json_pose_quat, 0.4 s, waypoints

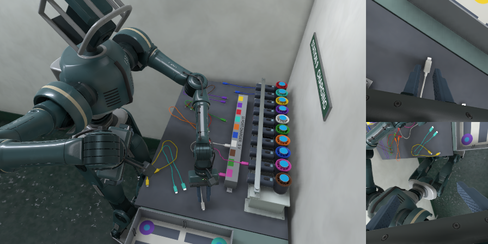R 355 -313 470, -28 52 -81, 14 -81 -57, 110. L 514 -104 46, 18 -31 -93, -87 -50 0, 24. Base. Camera 680 -649 1012, -30 65 -69, 91 41 -1
{"right": {"position": [0.355, -0.313, 0.470], "rotation": [0.291, -0.944, -0.109, 0.113], "gripper": 0.110}, "left": {"position": [0.514, -0.104, 0.046], "rotation": [0.090, 0.851, -0.493, 0.157], "gripper": 0.024}, "base": [0.000, 0.000, 0.000]}

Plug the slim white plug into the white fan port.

{"right": {"position": [0.355, -0.313, 0.469]}, "left": {"position": [0.515, -0.110, 0.014], "rotation": [0.088, 0.850, -0.497, 0.153]}}
